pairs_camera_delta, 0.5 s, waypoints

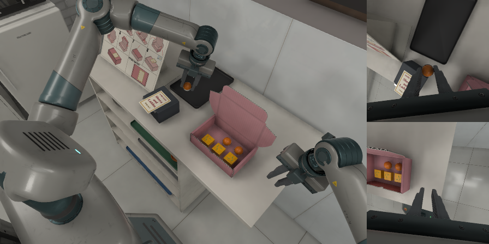R 291 181 744, -18 42 89, 66 72 -21, 22. L 18 -151 960, -19 39 90, 94 34 5, 34. Camera 819, 0 -59 -80

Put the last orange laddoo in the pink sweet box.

R: position x=+0 y=+0 z=+0 | L: position x=+83 y=+119 z=-48 rotation rx=-0.4 ry=+17.8 rz=+23.7 grip=-3
